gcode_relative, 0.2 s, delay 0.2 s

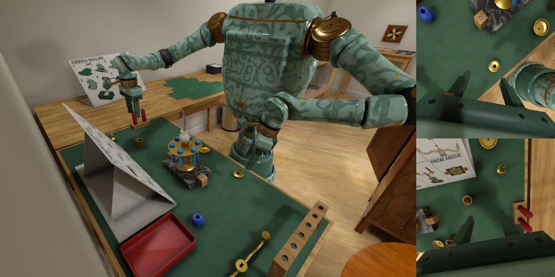R 504 -325 148, 2 1 -100, 4 -100 -1, 54. L 344 200 111, 15 -22 -96, -82 -58 0, 66. Base. Camera 830 487 546, -59 -60 -54, -73 69 3

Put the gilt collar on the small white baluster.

T1 G91 G1 X6.8 Y-22.2 Z-4.4 A-0.1 B0.3 C-0.5 S54.0
T2 G91 G1 X-3.8 Y-3.7 Z-6.4 A-1.0 B-0.7 C-1.0 S65.7
